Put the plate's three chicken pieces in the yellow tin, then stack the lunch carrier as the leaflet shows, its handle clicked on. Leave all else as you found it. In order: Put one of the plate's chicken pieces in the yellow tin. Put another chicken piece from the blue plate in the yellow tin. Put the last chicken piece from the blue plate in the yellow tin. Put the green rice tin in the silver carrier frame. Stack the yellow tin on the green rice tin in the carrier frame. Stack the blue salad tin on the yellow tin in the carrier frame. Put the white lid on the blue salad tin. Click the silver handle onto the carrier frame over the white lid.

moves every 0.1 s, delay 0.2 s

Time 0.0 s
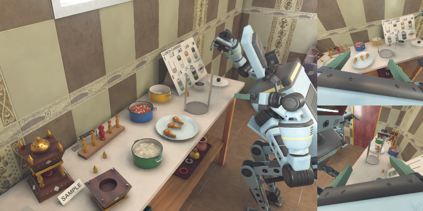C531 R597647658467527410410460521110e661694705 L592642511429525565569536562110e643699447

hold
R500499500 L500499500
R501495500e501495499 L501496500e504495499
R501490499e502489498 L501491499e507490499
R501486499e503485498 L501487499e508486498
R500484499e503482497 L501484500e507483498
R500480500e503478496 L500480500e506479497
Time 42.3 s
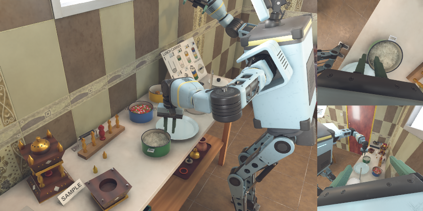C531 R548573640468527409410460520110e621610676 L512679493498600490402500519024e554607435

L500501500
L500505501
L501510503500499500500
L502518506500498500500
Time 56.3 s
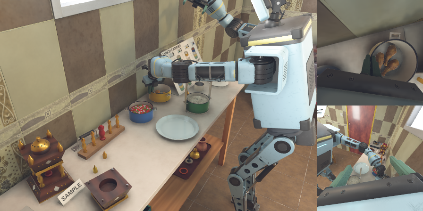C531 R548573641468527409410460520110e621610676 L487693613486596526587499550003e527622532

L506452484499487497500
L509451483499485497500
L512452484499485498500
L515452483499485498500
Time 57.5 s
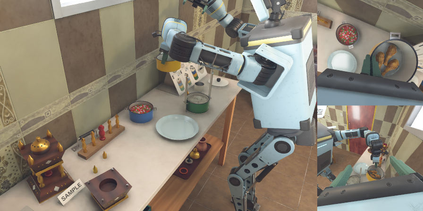C531 R548573641468527409410460520110e621610676 L508635593478597511540499592003e523586510

L544476484500485500500
L547482485501485500500
L549490486501485501500e508481500
L550498485500485501500
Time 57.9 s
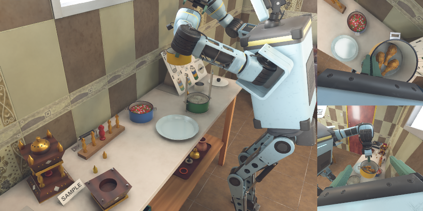C531 R548573641468527409410460520110e621610676 L529623585475597505514499599003e526575507

L549505486500485501500
L547511487501485501500
L542516488501486501500
L533516490501489501500
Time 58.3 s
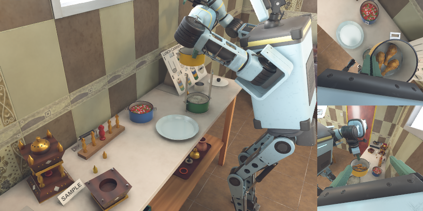C531 R548573640468527409410460520110e620610676 L548624579472596499494499600003e529570510

L522512494501493500500
L512507497501496500500
hold
L501499500
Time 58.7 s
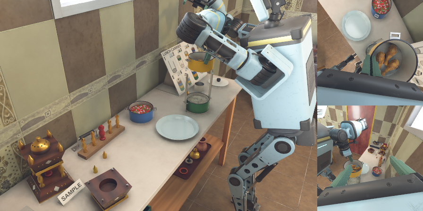C531 R548573641468527409410460520110e620610676 L561631575471595496479498598003e531568517

hold
L500499500
L500501498
L501505495
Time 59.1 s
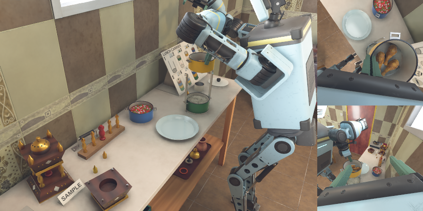C531 R548573640468527409410460520110e620610676 L561631575471596495479498598003e531568517

L501511494500500500500
L500517495
L500521497500500500500e497507503
L500523499e499507507
